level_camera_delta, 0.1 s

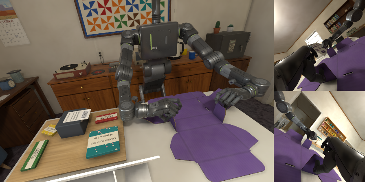R 139 387 443, 76 65 -1, 65 -76 -1, 30, tips 16 16 107, 16 78 107, 7 44 74, -10 40 66, -21 39 59. L 337 389 474, -71 66 -25, 63 75 22, 29, tips 16 -16 107, 16 -78 107, 6 -44 74, -10 -40 66, -22 -39 60. Base. Camera 458, -5 49 87, 99 10 0

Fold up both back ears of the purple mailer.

R526506503500500500501t500499500m500500500r500500500l499500500 L475505494500500501501t500501500i500499501m500500500r501500500l500500500 B500500500
